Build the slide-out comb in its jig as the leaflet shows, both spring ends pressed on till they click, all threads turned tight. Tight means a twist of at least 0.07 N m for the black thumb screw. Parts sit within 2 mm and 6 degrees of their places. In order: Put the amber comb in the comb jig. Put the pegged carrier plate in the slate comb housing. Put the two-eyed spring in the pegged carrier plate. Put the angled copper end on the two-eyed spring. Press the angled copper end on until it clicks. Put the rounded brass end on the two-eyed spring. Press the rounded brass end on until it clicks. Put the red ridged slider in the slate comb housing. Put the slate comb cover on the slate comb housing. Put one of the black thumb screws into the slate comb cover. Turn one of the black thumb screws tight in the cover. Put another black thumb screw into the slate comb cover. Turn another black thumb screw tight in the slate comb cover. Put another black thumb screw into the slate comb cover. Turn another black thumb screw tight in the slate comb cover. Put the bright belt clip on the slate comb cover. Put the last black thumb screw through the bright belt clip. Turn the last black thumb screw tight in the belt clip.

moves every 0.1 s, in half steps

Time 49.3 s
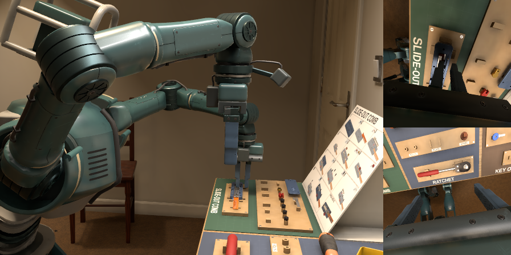C510 R519548450500600500492500400110e463507402 L541603575499600501599501487015e484541624

L500504500
hold
hold
L506484499
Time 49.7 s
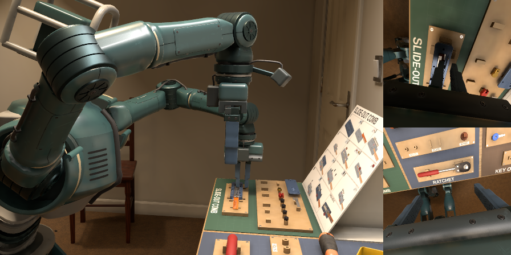C510 R519548451500600500492500400110e463507402 L541602575500600500599500487015e484541625

L520468501
L559466502
L594482505
L613496503e566496434
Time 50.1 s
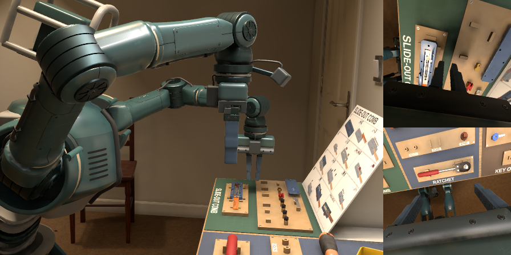C510 R519548451501600500492500400110e463507402 L552597575500600500599500487015e490539619

L608504504e563498429
L578514503500502498500
L543522502
L518518502
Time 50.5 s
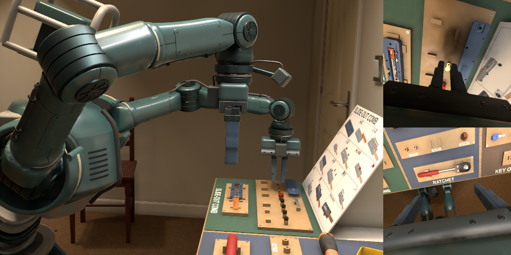C510 R519548451500600500492500400110e463507402 L568600576500600500599500486015e499540608

hold
hold
hold
L500506500
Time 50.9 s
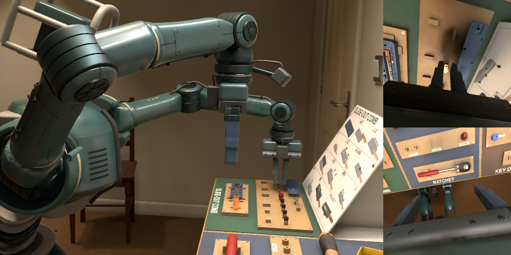C510 R519548451500600500492500400110e463507402 L569600576500600500599500486015e500540607

L500512498500502500500
L500514500
L500512500
L500508500
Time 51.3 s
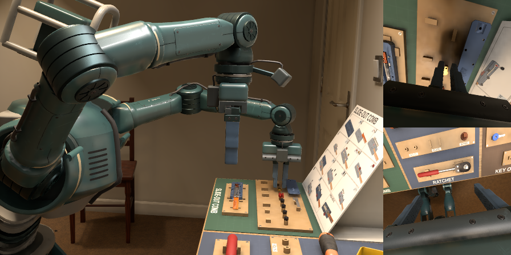C510 R519548451500600500492500400110e463507402 L569603576500600500599500485015e500542608

L500504500
hold
hold
L500500500500500500485
hold
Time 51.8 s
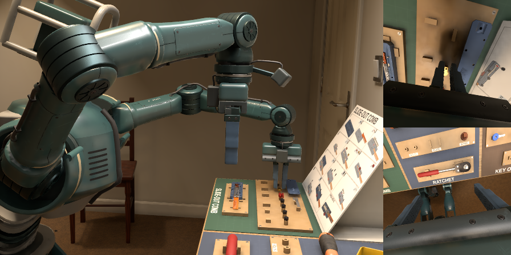C510 R519548451500600500492500400110e463507402 L569603576500600500599500485009e500542607

hold
hold
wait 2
L493484496
L482468491
